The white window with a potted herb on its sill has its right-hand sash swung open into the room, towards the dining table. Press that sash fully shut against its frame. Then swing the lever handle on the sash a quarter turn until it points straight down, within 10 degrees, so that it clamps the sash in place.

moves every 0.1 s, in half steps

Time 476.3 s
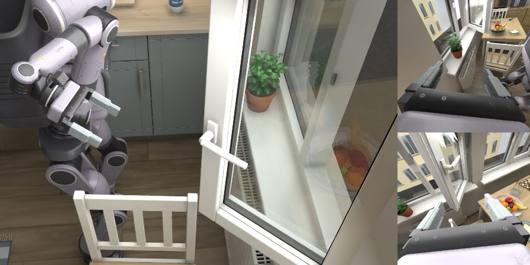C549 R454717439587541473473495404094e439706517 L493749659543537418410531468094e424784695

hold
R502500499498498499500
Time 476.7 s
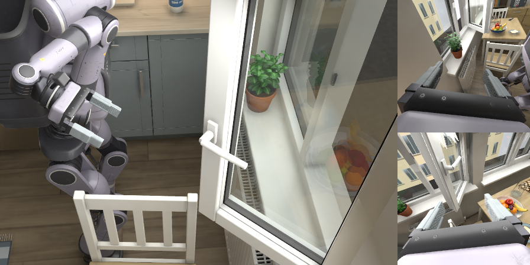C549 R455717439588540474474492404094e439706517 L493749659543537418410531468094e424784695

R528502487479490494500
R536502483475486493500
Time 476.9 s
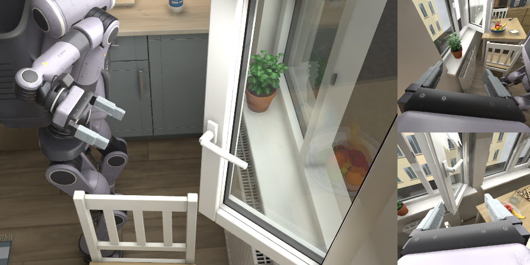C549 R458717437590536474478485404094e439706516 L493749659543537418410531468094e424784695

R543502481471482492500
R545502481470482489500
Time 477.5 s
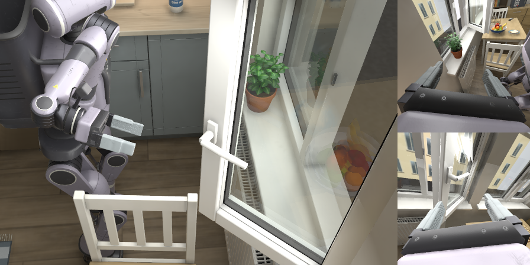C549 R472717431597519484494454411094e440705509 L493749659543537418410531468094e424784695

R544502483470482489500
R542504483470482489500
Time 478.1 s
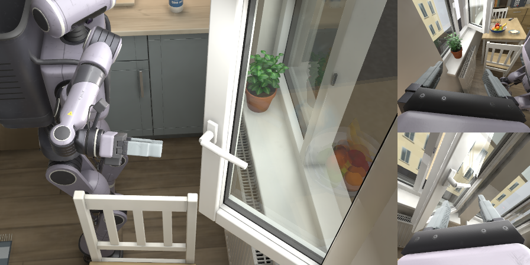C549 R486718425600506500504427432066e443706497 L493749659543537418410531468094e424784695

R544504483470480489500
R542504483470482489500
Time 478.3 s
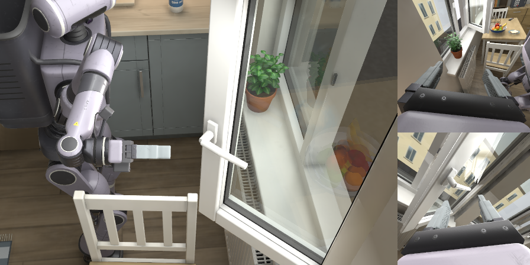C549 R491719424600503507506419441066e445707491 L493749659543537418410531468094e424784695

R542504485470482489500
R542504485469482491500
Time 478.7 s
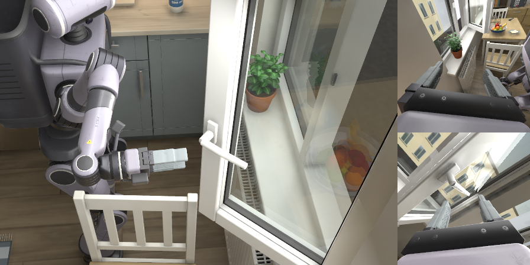C549 R500719420598499520507408462066e447711482 L493749659543537418410531468094e424784695

R542504483470484489500e532536453
R542504483469484491500e562560455
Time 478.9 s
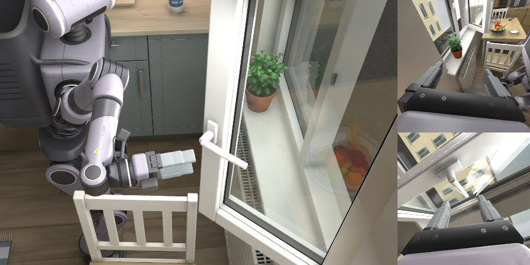C549 R503720419597498525506405471066e450714476 L493749659543537418411531468094e424784695

R542504483469482491500e567574454
R539506486470482489500e551572452
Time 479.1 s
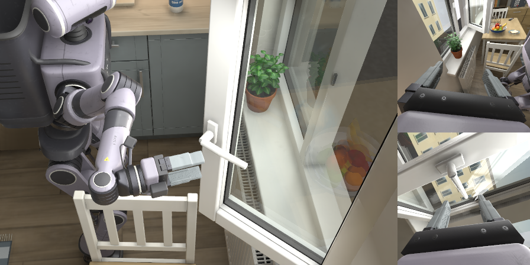C549 R508720417595499531505402483066e457722471 L494749659543537418410531468094e424784695

R535506487474484491500e533562457
R527502491479488492500e520548466
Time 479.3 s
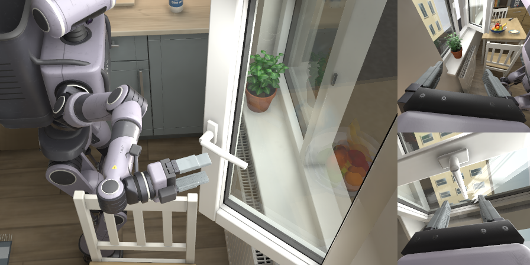C549 R513721416592500539502400495066e460728467 L493749659543537418410531468094e424784695

R521502493485492494500e511534474
R509502496492496498500e506518485
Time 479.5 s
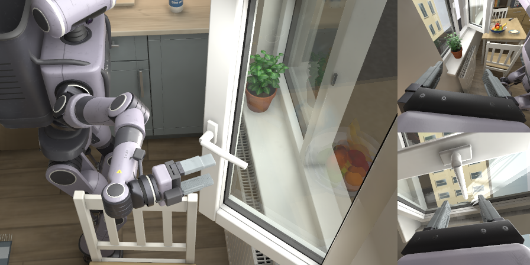C549 R515721415591500541500400500066e461732464 L494749659543537418410531468094e424784695

R502500499
hold
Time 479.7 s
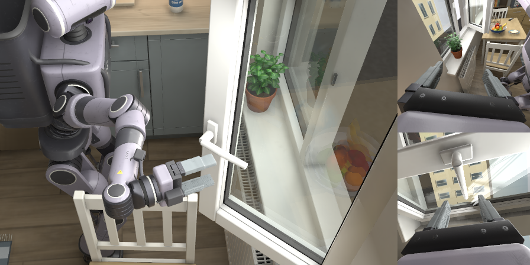C549 R515721415591501541501400500066e462733463 L493749659543537418410531468094e424784695

hold
R509498507
R519496514501500498500
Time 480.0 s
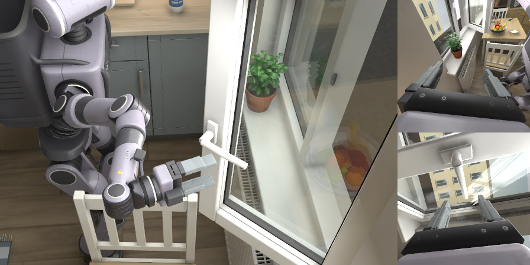C549 R515721415591500541500400500066e462733463 L493749659543537418410531468094e424784695

R535496522
R548498528500500500480
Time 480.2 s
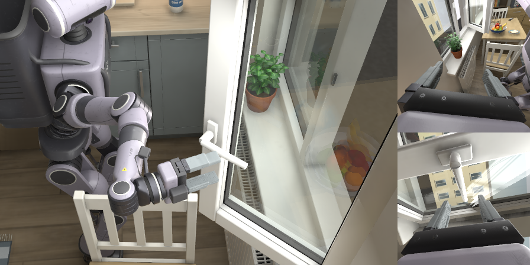C549 R519721417591500541500400500066e464733465 L493749659543537418410531468094e424784695

R558498531500500500500
R557498526
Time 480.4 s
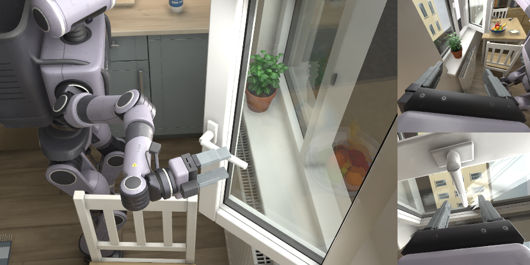C549 R525721421591500541500400500066e466734468 L493749659543537418410531468094e424784695

R545500519e505498518
R528500512
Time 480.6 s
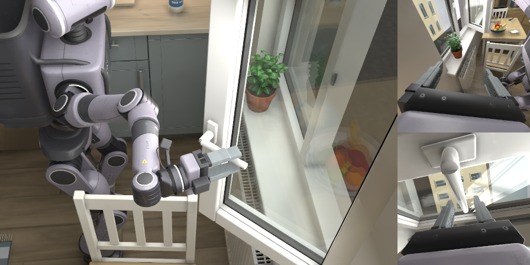C549 R530721423591500541500400500046e467734470 L494749659543537418410531468094e424784695

R511500505
hold
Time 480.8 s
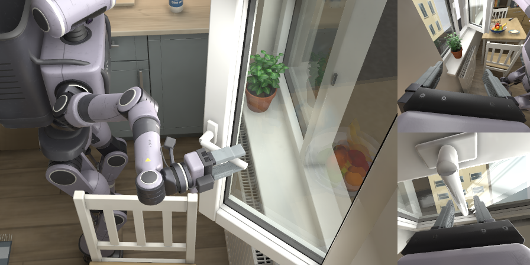C549 R531720424591500541500400500046e467733470 L493749659543537418410531468094e424784695

hold
R500500500500500500460
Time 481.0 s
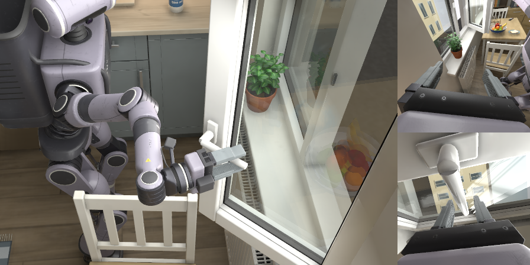C549 R531721424591500541500400500046e467733470 L493749659543537418410531468094e424784695

R500500500500500500460
R500500500500500500460
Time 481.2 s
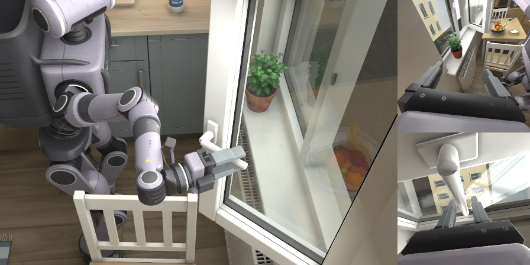C549 R531721424591499541500400500023e467733470 L493749659543537418410531468094e424784695

R500500500500500500463
hold
hold
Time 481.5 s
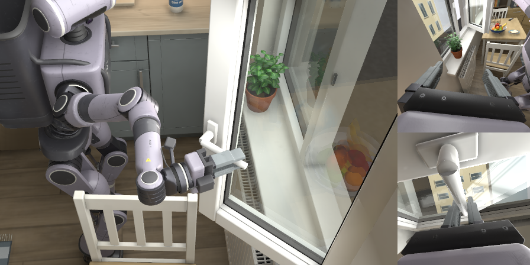C549 R531721424591500541500400500021e467733470 L493749659543537418410531468094e424784695

R499500502500502500500
R504500507500504500500
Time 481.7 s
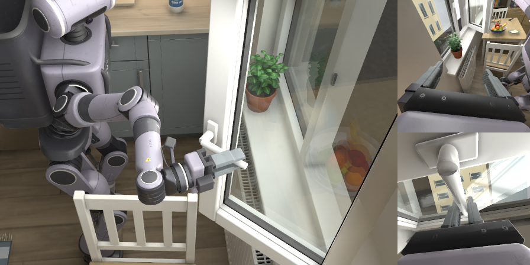C549 R531721424591499541500400500021e467733470 L493749659543537418410531468094e424784695

R508500515500506500500
R517500528500510500500
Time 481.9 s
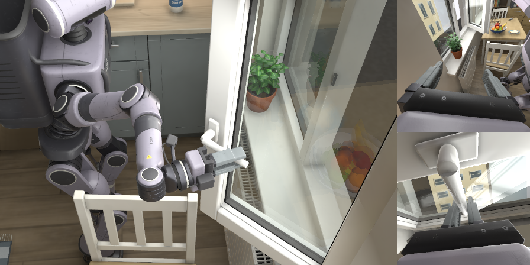C549 R532721425593499538499400500021e468733473 L493749659543537418410531468094e424784695

R527500539500514500500
R538500550499520502500
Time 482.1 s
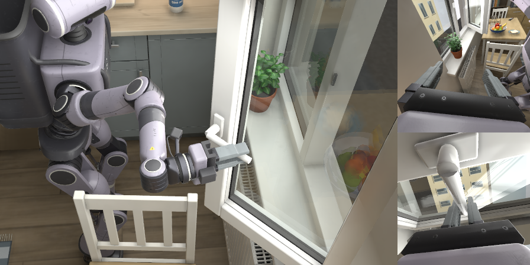C549 R535721429595499532499400499021e470732479 L493749659543537418411531468094e424784695

R548500557499524502500
R561500565499528502500
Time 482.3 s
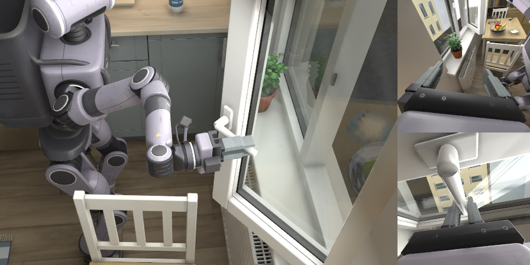C549 R540721435597499523499400499021e473733489 L493749659543537418411531468094e424784695

R570498567499532502500
R579498566499534502500
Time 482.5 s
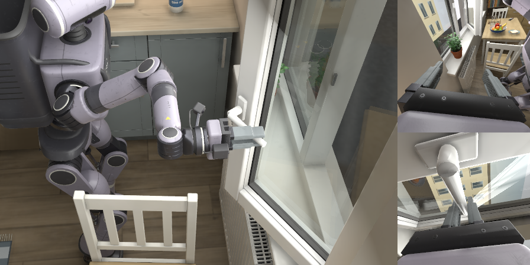C549 R546721442599500511500400499021e476735501 L493749659543537418411531468094e424784695

R583498561500534500500
R585498551498534499500
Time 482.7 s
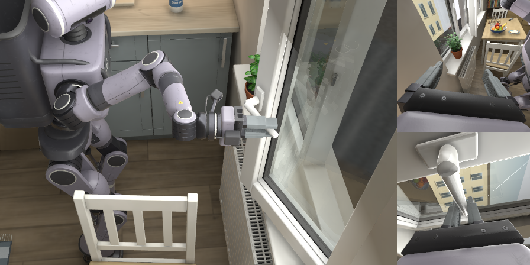C549 R555721449600500499500400500021e477739512 L493749659543537418411531467094e424784695

R586498543498536499500
R588498535500536500500
